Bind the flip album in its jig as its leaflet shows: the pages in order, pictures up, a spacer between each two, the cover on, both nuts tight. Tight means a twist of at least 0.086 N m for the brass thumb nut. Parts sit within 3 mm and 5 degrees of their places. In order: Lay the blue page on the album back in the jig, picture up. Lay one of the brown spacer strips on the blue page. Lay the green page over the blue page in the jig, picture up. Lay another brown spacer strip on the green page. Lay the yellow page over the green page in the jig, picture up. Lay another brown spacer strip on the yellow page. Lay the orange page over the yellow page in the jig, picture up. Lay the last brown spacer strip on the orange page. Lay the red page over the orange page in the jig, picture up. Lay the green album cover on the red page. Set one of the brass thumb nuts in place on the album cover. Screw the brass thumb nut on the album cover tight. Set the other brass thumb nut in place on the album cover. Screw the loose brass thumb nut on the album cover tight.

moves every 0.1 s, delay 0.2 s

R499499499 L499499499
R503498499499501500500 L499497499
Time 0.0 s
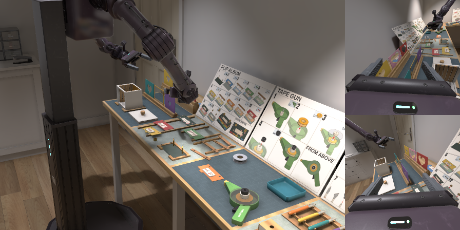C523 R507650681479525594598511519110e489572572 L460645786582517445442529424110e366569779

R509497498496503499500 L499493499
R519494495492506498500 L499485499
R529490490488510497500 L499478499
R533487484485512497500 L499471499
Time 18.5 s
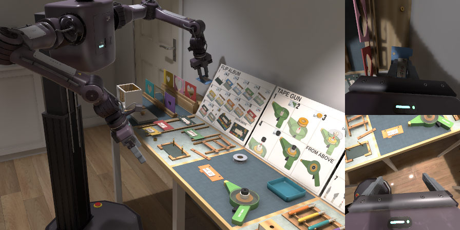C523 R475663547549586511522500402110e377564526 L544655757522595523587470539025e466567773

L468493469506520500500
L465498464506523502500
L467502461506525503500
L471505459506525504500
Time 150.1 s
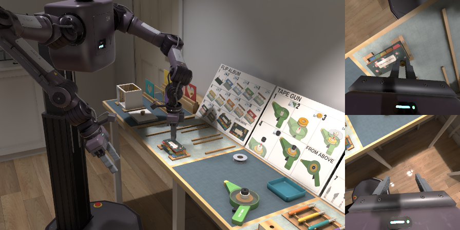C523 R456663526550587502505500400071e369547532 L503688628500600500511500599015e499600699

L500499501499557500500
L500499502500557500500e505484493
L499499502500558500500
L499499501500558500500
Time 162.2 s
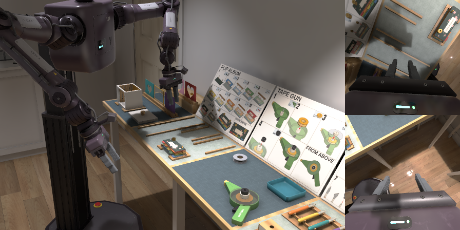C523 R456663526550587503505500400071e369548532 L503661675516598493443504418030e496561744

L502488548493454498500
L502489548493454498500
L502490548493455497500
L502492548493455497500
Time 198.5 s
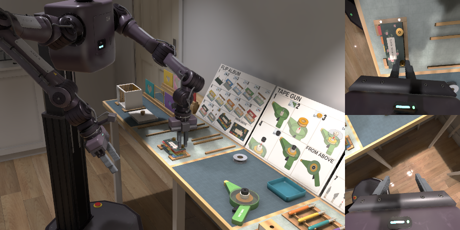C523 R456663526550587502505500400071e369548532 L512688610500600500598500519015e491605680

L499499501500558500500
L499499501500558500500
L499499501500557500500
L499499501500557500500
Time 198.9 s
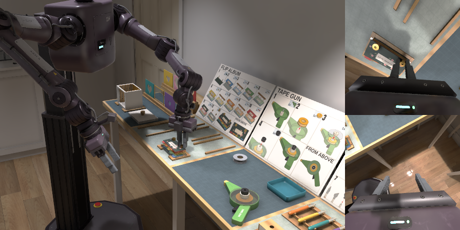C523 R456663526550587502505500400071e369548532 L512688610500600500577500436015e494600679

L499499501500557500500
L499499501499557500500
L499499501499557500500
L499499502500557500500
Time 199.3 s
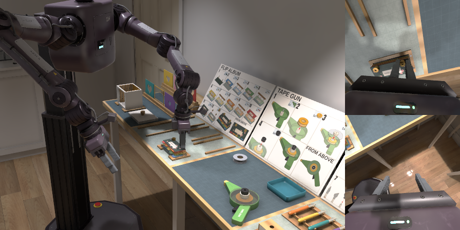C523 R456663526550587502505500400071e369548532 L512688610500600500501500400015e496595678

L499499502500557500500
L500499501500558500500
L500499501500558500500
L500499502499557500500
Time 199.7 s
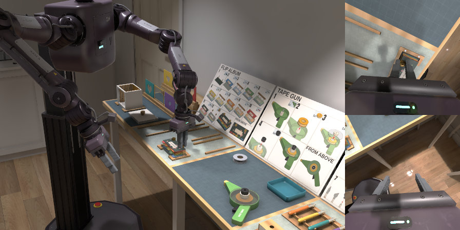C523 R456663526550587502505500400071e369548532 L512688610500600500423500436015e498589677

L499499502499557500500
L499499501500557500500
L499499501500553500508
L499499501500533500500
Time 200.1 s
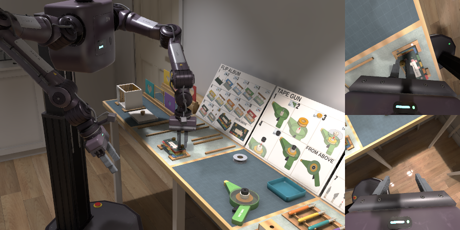C523 R456663526550587502505500400071e369548532 L512688610500600500402500518015e498583674

L499499502500511500500
L500499502
hold
hold
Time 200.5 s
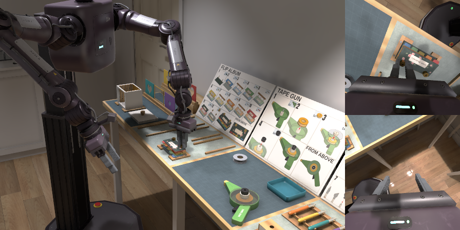C523 R456663526550587503505500400071e369548532 L512688610499600500423499564015e498579672

L499499501500496500500
L499499501500476499500
L499499501500454499500
L499500502499445500500
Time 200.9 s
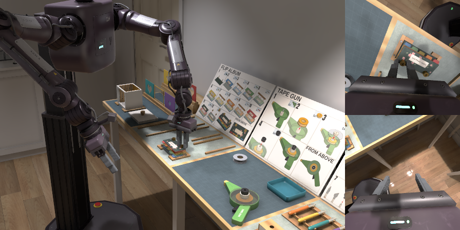C523 R456663526550587502505500400071e369548532 L512688610499600500422499562023e498579672

L499500502499444500500
L499499502500443500500
L499499501500443500500
L500500501500443500500
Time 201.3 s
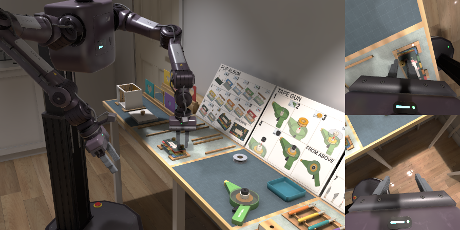C523 R456663526550587502505500400071e369548532 L512688610500600499400500490023e498585676

L499499501500444500500
L499499501500444500500
L499499502500443500500
L499500502500443500500
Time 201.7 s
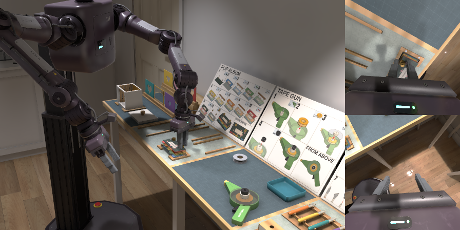C523 R456663526550587502505500400071e369548532 L512688610500600500444500417023e497592678

L499500501500443500500
L499499501500444500500e495507497
L499499501500444500500
L499499501500443500500
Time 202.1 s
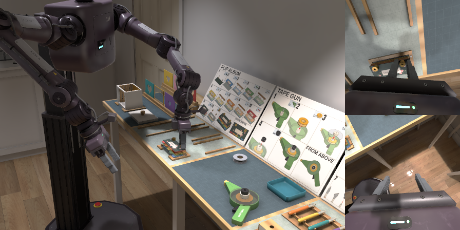C523 R456663526550587502505500400071e369548532 L512688610500600500528500404023e495598679

L499499502500443500500
L499499502500444500500
L499500501500444500500
L499499501500443500500
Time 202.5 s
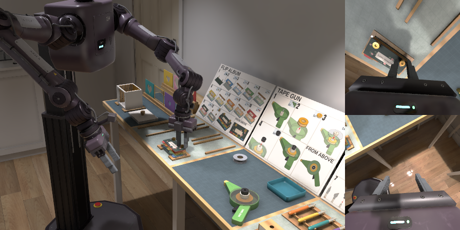C523 R456663526550587503505500400071e369548532 L512688610500600500591500459023e493602680

L499499501500443500500
L499499501500444500500
L499499501500444500500
L499499502500443500500
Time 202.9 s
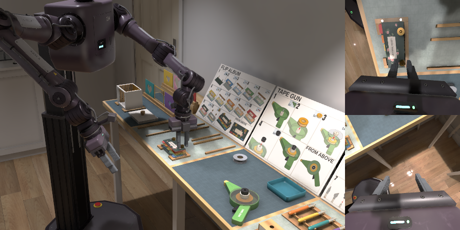C523 R456663526550587502505500400071e369548532 L512688610500600500590500543023e490606680

L499500502500443500500
L499500501500443500500
L500499501500447500487
L499499501500468500500
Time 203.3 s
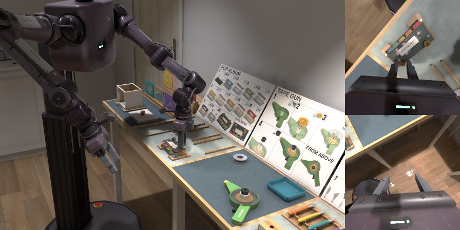C523 R456663526550587502505500400071e369548532 L512688610500600500525500597023e487610679

L499499501500489500500
hold
hold
hold
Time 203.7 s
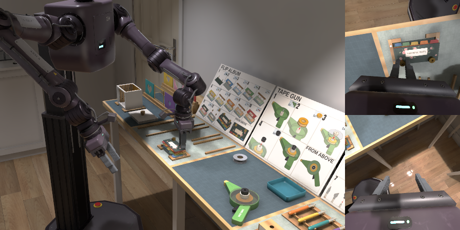C523 R456663526550587502505500400071e369548532 L512688610499600500475499597015e485612679

L499499502500524500494
L499499502500547500504
L499499502500554500500
L499499502500554500500e509488499
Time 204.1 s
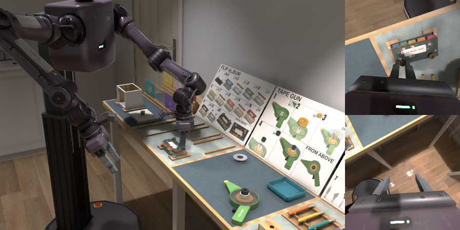C523 R456663526550587502505500400071e369548532 L512688610499600500499500600015e486612679

L499499501499554500500
L500499501500555500500
L500499501500555500500
L499499501500554500500
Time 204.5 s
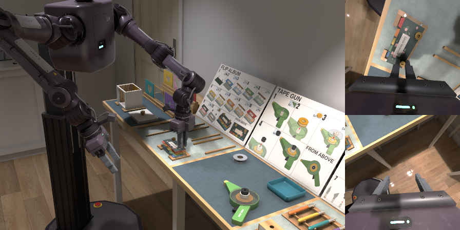C523 R456663526550587502505500400071e369548532 L512688610500600500574500568014e490608680

L499499501500554500500
L499499501500555500500
L499499501500555500500
L499499501500555500500
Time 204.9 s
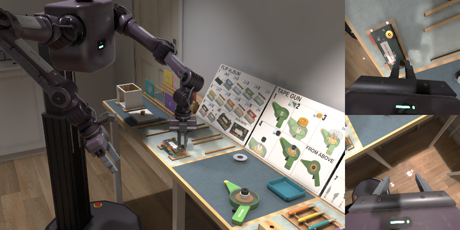C523 R456663526550587502505500400071e369548532 L512688610500600501600500491014e492604679

L499499501499554500500
L499499501499554500500
L499499502500555500500
L500499502500555500500
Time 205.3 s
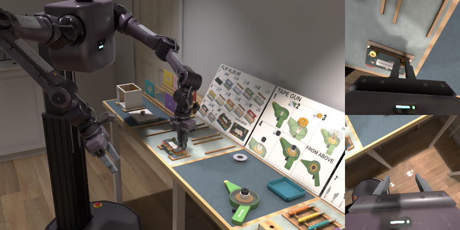C523 R456663526550587502505500400071e369548532 L512688610500600500559500420014e494600679

L499499501500555500500
L499499501500554500500
L499499501500554500500
L499499501499555500500e503484494
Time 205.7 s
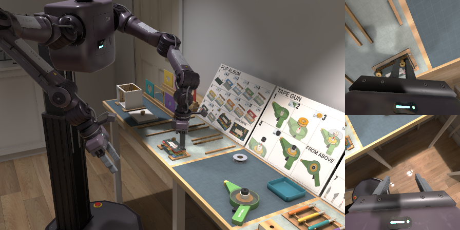C523 R456663526550587502505500400071e369548532 L512688610500600500479500402014e496595678

L499499502499555500500
L500499502500555499500
L500499502500555499500
L500499502500551500500
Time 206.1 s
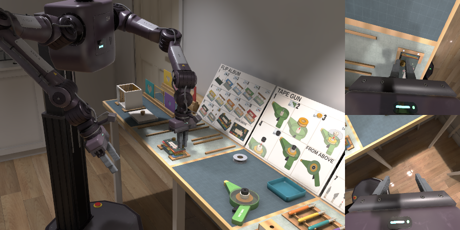C523 R456663526550587502505500400071e369548532 L512688610500600500414499450014e498588676

L500499502500532500500
hold
hold
hold
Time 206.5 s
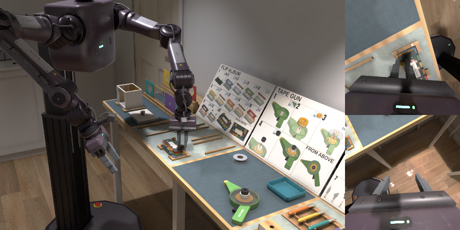C523 R456663526550587502505500400071e369548532 L512688610500600500400500507015e498584674

hold
L499499501500522500500
L499499501500541500500
L499499501500529500500
L499499502500510500500
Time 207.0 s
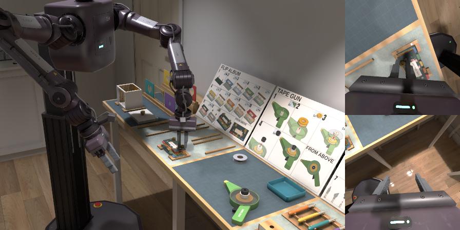C523 R456663526550587502505500400071e369548532 L512688610499600500402499520015e498582674

hold
hold
hold
L499499501500500500513
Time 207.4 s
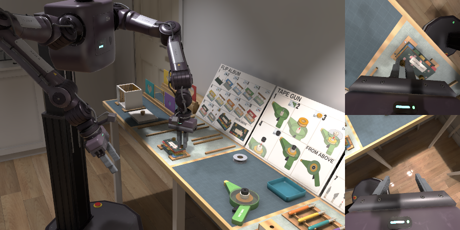C523 R456663526550587502505500400071e369548532 L512688610499600500411499545014e498580673

hold
hold
hold
hold
hold
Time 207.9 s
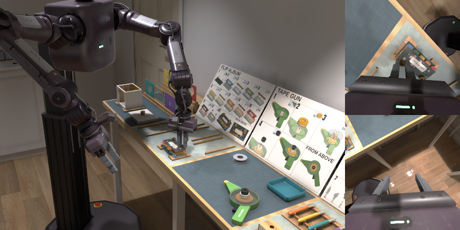C523 R456663526550587502505500400071e369548532 L512688610499600500411499545014e498580672

L499498502
L499495502
L499491502499499499500
L499485505498497497500
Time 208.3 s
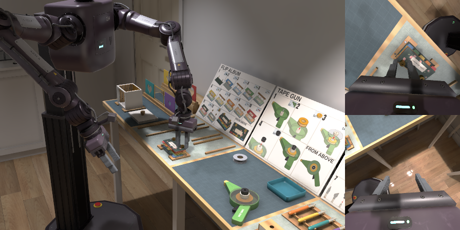C523 R456663526550587502505500400071e369548532 L512688610499600500411499545027e498580673

L498480509496495495500
L497479513494492493500
L495479516493490491500
L495479516492488489500
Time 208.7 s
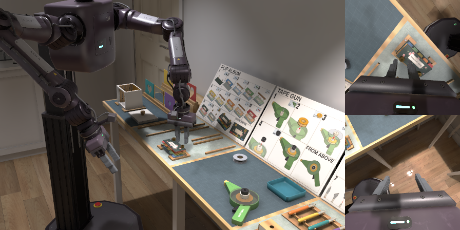C523 R456664526550587503505500400071e369548532 L512682612504600497409505541027e501576679

L495478517492488489500
L495479517492488489500
L496479518492488489500
L495481517492489490500
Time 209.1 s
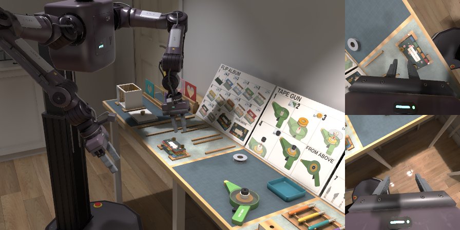C523 R456663526550587502505500400071e369548532 L510674618519598488406521525027e506571693

L496482515493490491500
L497487512495493493500
L498492508497496496500
L499497504499498498500
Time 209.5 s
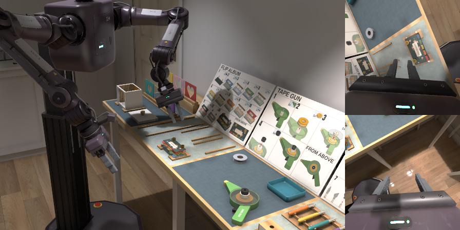C523 R456663526550587502505500400071e369548532 L508664625538590481408539503027e507568701

hold
L499500501
hold
hold
